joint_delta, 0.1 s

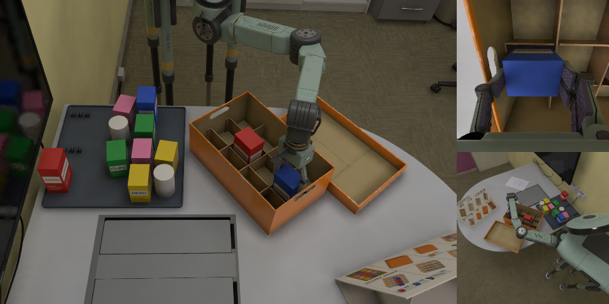R joints -38 102 83 74 84 97 36, 848 6 123, 8 3 -100, -95 -29 -9, 75. Torso joints 554. Base. Camera 1389 -469 1098, -55 28 -79, 37 93 6

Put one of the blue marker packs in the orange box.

R500500500501500500500515 B500500500
